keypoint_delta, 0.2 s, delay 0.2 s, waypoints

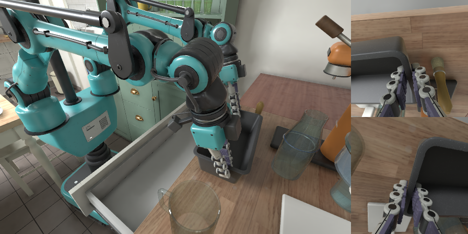R 113 323 252, 32 95 1, 49 -18 86, 10. L 212 323 489, 24 91 -32, 49 17 86, 10. Camera 1328, -1 58 82, 100 1 0

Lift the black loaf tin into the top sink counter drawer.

R381488534503500507494503492 L399488534495500493505503509
